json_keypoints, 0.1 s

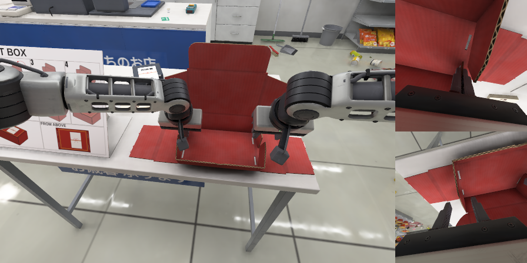R 487 -118 912, 46 2 -89, -5 100 0, 46. L 533 110 839, 38 1 -92, -4 100 0, 3. Base. Head 8 45. Camera 120 11 1268, 70 10 -71, 14 -99 0
{"right": {"points": [431.3, -121.3, 1018.4, 488.3, -151.5, 912.0, 485.3, -85.3, 912.2]}, "left": {"points": [487.4, 108.3, 949.7, 533.0, 121.3, 838.8, 533.8, 98.8, 838.8]}, "base": [0.0, 0.0, 0.000], "head": [0.139, 0.787]}

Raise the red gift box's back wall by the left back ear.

{"right": {"points": [432.2, -121.2, 1017.4, 489.3, -151.3, 911.0, 486.3, -85.1, 911.2]}, "left": {"points": [487.2, 107.6, 946.8, 531.8, 120.9, 835.6, 532.6, 96.8, 835.6]}, "head": [0.137, 0.786]}
